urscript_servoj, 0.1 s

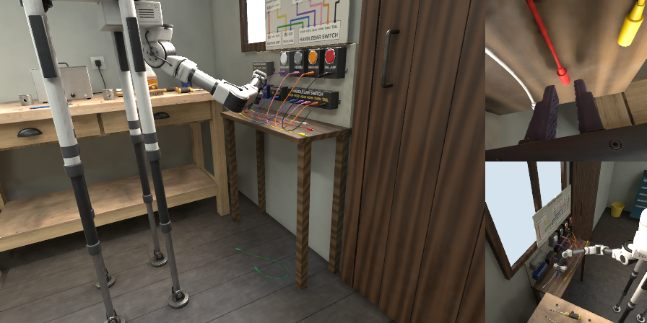R joints 46 57 -80 99 85 -73 -43, 750 181 796, 2 65 -76, -100 4 0, 20. Torso joints 615. Base. Camera -113 -1271 1061, 46 82 -33, 86 -50 -5
servoj([0.8106, 0.9944, -1.4006, 1.7227, 1.4874, -1.2678, -0.7576])
rq_move(209)
set_torso([0.615])
set_base([0.000, 0.000, 0.0000])

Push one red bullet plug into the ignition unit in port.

servoj([0.7940, 0.9770, -1.4114, 1.7041, 1.4633, -1.2471, -0.7589])
set_base([0.000, 0.000, -0.0004])
